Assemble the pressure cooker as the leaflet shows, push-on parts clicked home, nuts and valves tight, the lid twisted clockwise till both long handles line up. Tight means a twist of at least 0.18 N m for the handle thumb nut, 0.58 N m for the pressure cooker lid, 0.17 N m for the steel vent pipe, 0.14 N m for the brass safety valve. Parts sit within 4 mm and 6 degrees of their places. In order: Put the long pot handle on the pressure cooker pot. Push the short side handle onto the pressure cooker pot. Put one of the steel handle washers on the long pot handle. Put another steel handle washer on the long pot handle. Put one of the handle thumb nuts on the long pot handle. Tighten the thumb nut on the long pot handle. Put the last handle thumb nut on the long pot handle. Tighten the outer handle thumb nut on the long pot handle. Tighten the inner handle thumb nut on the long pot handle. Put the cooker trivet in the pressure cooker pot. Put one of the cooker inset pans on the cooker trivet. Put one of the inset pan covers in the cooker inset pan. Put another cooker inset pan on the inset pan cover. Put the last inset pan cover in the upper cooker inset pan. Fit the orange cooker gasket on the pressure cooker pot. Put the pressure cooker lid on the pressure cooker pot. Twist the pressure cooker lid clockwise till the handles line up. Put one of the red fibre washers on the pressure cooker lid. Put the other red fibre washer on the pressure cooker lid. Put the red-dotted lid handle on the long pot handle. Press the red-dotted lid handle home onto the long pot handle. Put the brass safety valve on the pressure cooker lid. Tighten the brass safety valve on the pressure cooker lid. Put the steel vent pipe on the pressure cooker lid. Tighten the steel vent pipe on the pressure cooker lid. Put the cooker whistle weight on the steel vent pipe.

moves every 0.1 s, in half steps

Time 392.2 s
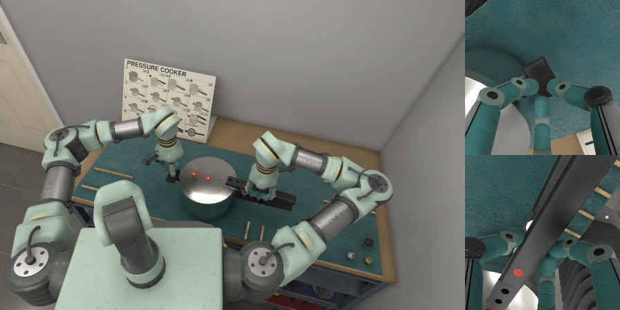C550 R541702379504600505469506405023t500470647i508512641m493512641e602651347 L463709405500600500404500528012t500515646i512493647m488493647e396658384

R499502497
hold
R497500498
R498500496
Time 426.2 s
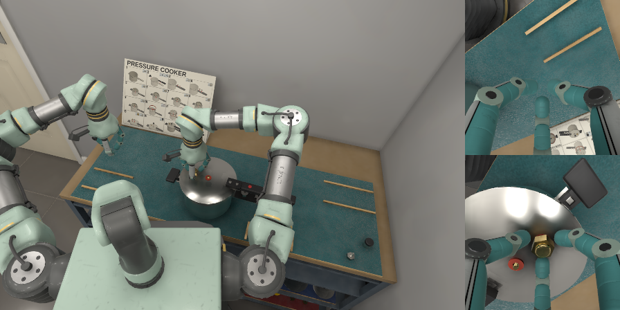C550 R484702399500600500499500600032t500476647i521512646m479512647e551629382 L414688410500600500404500529014t500515647i512493646m487492647e360643366

R501498498500452500500
hold
hold
hold
Rt500505500i496498500m504498500
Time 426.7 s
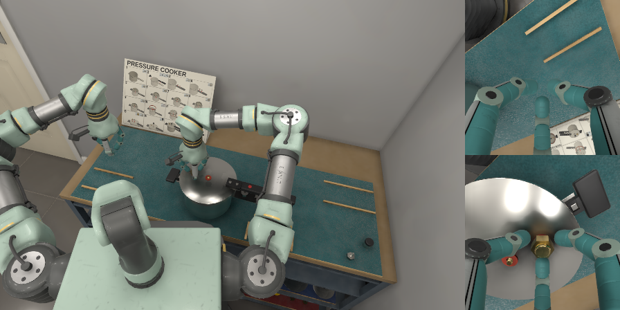C550 R484702399500600500484500599032t500476647i521512646m479512647e551628381 L414688410500600500404500529014t500515647i512493646m487492647e360643366

hold
Rt500505500m504498500
Rt500505500i496498500m504497500
Rt500504500i496498500m504497500
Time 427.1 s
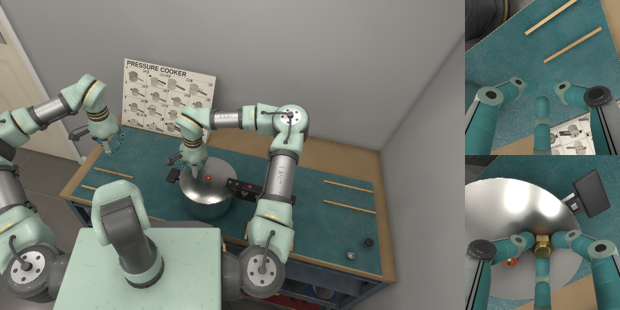C550 R484702399500600500484500599023t500481647i517510646m483510647e550628381 L414688410500600500404500529014t500515647i512493646m487492647e360643366

Rt500501500i496498500m501499500
Rt500506497i495497497m507496496
Rt500514493i485491491m517490490
R502498497500504500500t500515492i483490489m518489489
R502496497500524500500t500515492m518489489
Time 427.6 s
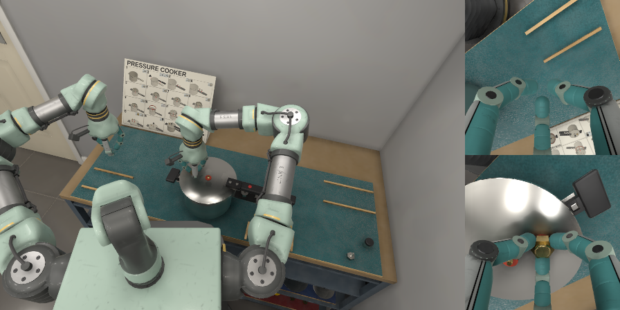C550 R484702399500600500485500599018t500483646i515509646m485509646e550628381 L414688410500600500404500529014t500515647i512493646m487492647e360643366

R502496497500552500500
R501496498500592500500t500514493i483490490
R501496498500620500500
R501496498500638500500e503530507
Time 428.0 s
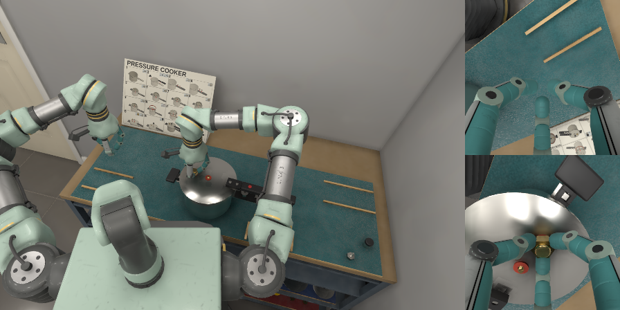C550 R484703399500600500531501595018t500484646i515508646m485509646e551630382 L414688410500600500404500529014t500515647i512493646m487492647e360643366

R501496498500642500500t500516492i481489488m520487487
R501496498500644500500t500518490i478488486m522486485
R502496497500644500500t500520489i476487484m524485483
R502496497500644500500
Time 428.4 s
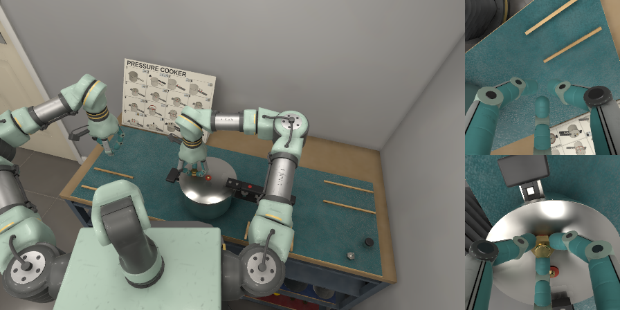C550 R484703399500600500593500536018t500484646i515508646m486509646e552635383 L414688410500600500404500529014t500515647i512493646m487492647e360643366

R502496497500644500500
R502496497500644500500m524485483
R502496497500644500500
R502496497500644500500
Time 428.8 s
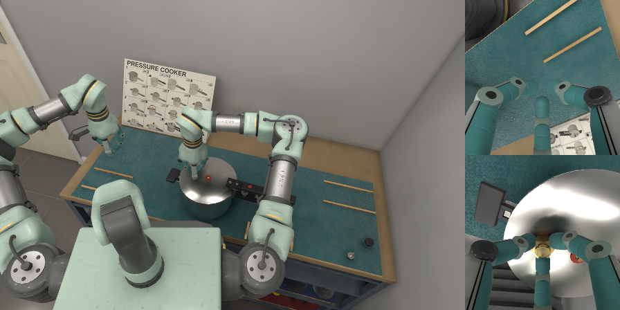C550 R484703399500600500587500451017t500484646i515508646m486509646e552639383 L414688410500600500404500529014t500515647i512493646m487492647e360643366

R502496497500644500500
R502496497500644500500
R502496497499644502500e497542505
R502496497499644502500
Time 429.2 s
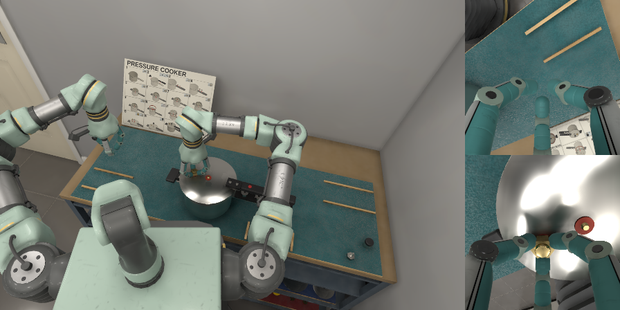C550 R484703399500600500517500401017t500484646i515508646m486509646e553645384 L414688410500600500404500529014t500515647i512493646m487492647e360643366

R502496497499644502500
R502496497498642499500
R502496497498642499500
R501496498498644499500
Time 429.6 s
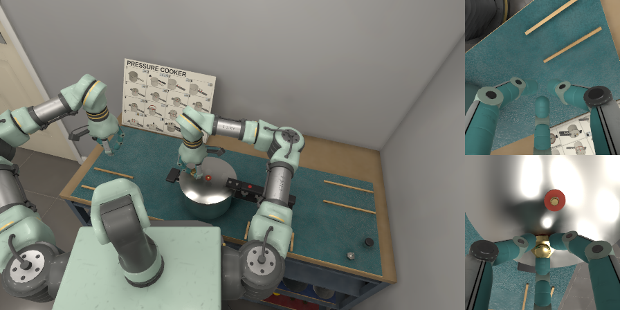C550 R484703399500600500435500424017t500484646i514508646m486509646e552652384 L414688410500600500404500529014t500515647i512493646m487492647e360643366

R501496498500644500500
R501496498500644500500
R502496497500638500500
R501496498500614500500
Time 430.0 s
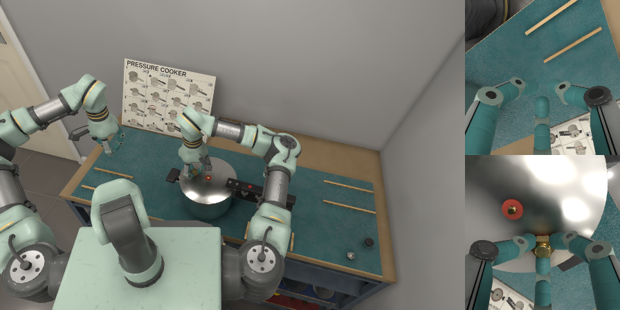C550 R484703399500600500400500503017t500484646i515508646m486509646e551658384 L414688410500600500404500529014t500515647i512493646m487492647e360643366

R501496498500584500500
R501496498500548500500m523484483
Rt500514493i483491490m516488490
hold
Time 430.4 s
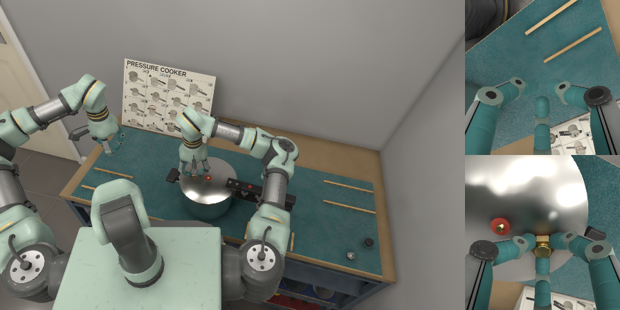C550 R484703399500600500409500541018t500484646i515508646m486508646e550661384 L414688410500600500404500529014t500515647i512493646m487492647e360643366

hold
Rt500510495i488494493m512491493
Rt500503499i496498499m504497499
Rt500499500i501500500m499500500
Rt500498500i502501500m498501500
Rt500497499i502502499m497502499
Rt500496500i503502500m496502500
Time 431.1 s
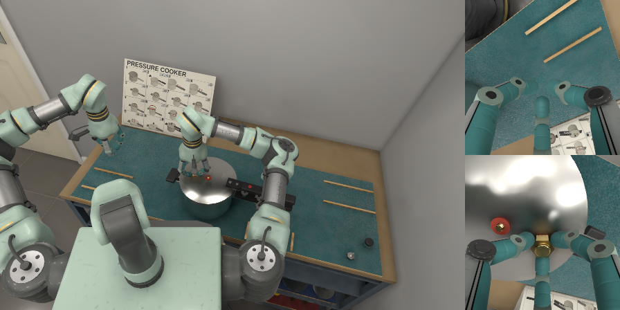C550 R484703399500600500408500540023t500480646i517510646m483510646e550661384 L414688410500600500404500529014t500515647i512493646m487492647e360643366

Rt500496500i504502500m496502500
hold
R502498497500494500500t500498500m498501500
R502498497500474500500
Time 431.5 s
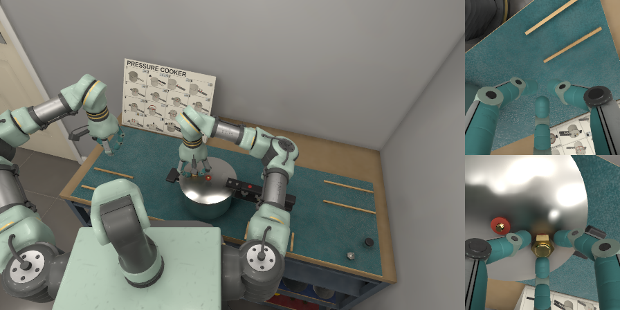C550 R484703399500600500408500540031t500476646i521512646m480512646e550661384 L414688410500600500404500529014t500515647i512493646m487492647e360643366

R502498497502446501500e502492501
R501496498502410501500
R501498498500382500500
R501494498500364500500
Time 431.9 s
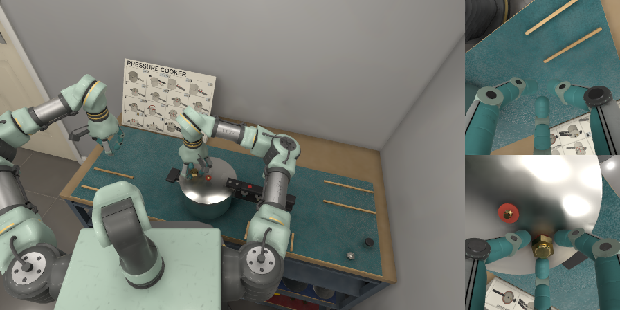C550 R484703399500600500400500494032t500476646i521512646m479512646e551658385 L414688410500600500404500529014t500515647i512493646m487492647e360643366

R501498496500360500500
R501498496502358501500
R502498497502358501500
R501496498500358500500e504468498
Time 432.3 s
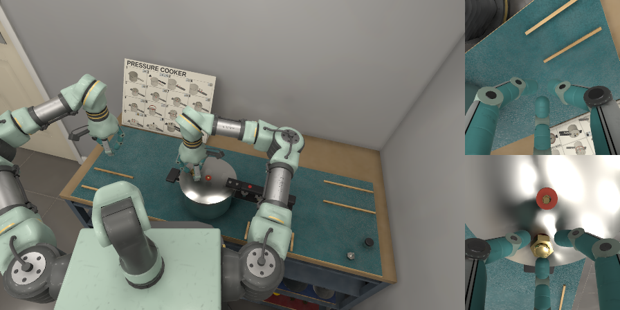C550 R484703399500600500441500419033t500476646i521512646m479512646e552650384 L414688410500600500404500529014t500515647i512493646m487492647e360643366

R503498499500358500500
R501498498500358500500
R501498498502358501500
R501496498502360501500
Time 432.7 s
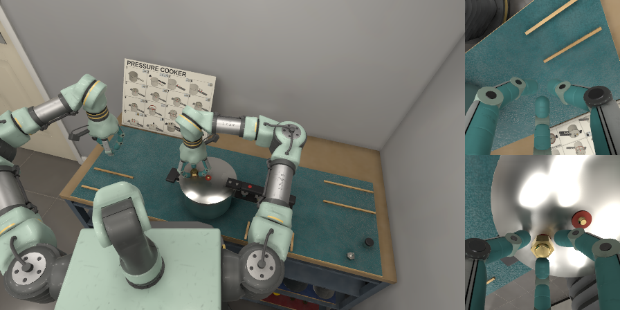C550 R484703399500600499524499403033t500476646i521512646m479512646e552644384 L414688410500600500404500529014t500515647i512493646m487492647e360643366

R502498497502358501500
R502496497502358501500
R502498497502358501500
R501498498500358500500
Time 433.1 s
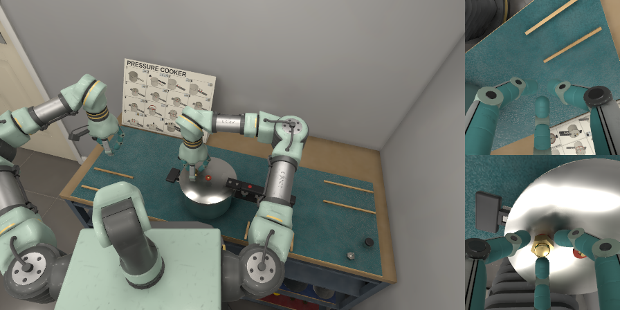C550 R484703399500600500590500456033t500476646i521512646m479512646e552639383 L414688410500600500404500529014t500515647i512493646m487492647e360643366

R501498498500358500500
R501498498500358500500
R501496498502358501500
R502498497502358501500
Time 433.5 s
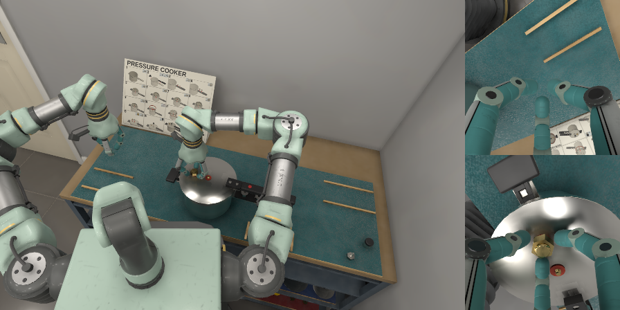C550 R484703399500600499591500541033t500476646i521512646m479512646e552634382 L414688410500600500404500529014t500515647i512493646m487492647e360643366

R501496498502358501500
R501498498500358500500
R501496498500364500500
R501498498500386500500
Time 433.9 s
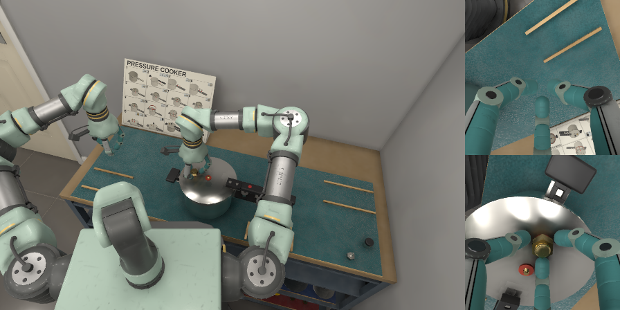C550 R484703399500600500527500596033t500476646i521512646m479512646e551630381 L414688410500600500404500529014t500515647i512493646m487492647e360643366

R502498497502416501500
R502498497502452501500
hold
R501498498
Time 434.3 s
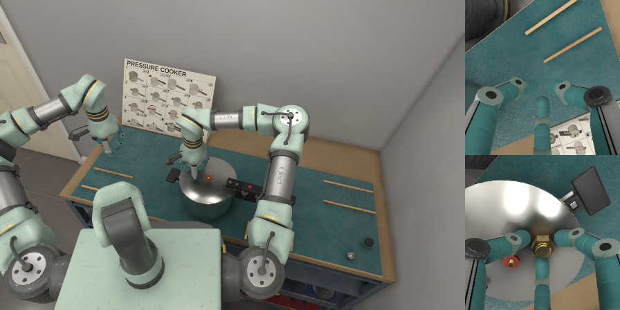C550 R484703399499600500489500599033t500476646i521512646m479512646e551628381 L414688410500600500404500529014t500515647i512493646m487492647e360643366

hold
hold
Rt500504500i497499500m504498500
Ri492496500
Rt500504500m504498500
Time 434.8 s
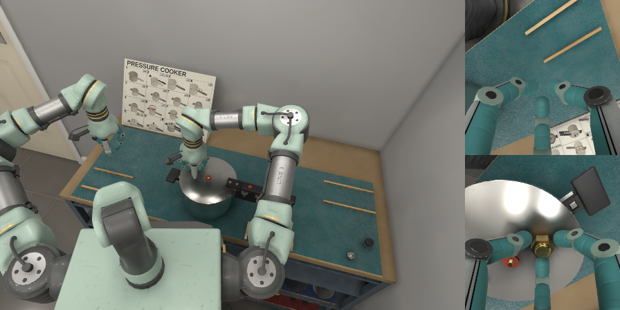C550 R484703399499600500489500599027t500479646i519511646m481511646e551628381 L414688410500600500404500529014t500515647i512493646m487492647e360643366

Rt500504500i497498500m504498500
Rt500504500i501500500m504498500
Rt500504500m504498500
Rt500505497i491495496m507496496
Rt500510495i484491492m514491492
